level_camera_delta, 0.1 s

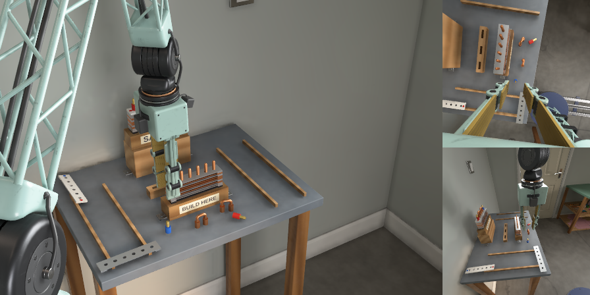R -139 842 1169, 2 100 2, 50 1 -86, 44. Base. Camera 1795, -1 53 85, 100 1 0

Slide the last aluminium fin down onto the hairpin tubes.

R468520461498500501500 B500500500
